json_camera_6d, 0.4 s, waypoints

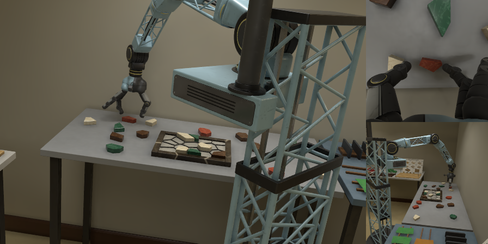R -243 -49 1976, -13 94 33, -98 -17 10, 78, tips 0 -52 176, 30 124 157, 0 50 178, -30 125 157. Base. Camera 681, 11 -94 -33
{"arm": {"position": [-0.243, -0.049, 1.976], "rotation": [-0.146, 0.308, -0.940, -0.980, -0.174, 0.095], "gripper": 0.078, "thumb": [0.000, -0.052, 0.176], "index": [0.030, 0.124, 0.157], "middle": [0.000, 0.050, 0.178], "ring": [-0.030, 0.125, 0.157]}, "base": [0.000, 0.000, 0.000]}

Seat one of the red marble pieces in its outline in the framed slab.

{"arm": {"position": [-0.254, -0.049, 1.985], "rotation": [-0.097, 0.324, -0.941, -0.985, -0.169, 0.043], "gripper": 0.079, "thumb": [0.000, -0.052, 0.176], "index": [0.030, 0.124, 0.158], "middle": [0.000, 0.050, 0.178], "ring": [-0.030, 0.125, 0.157]}, "base": [0.000, 0.000, 0.000]}
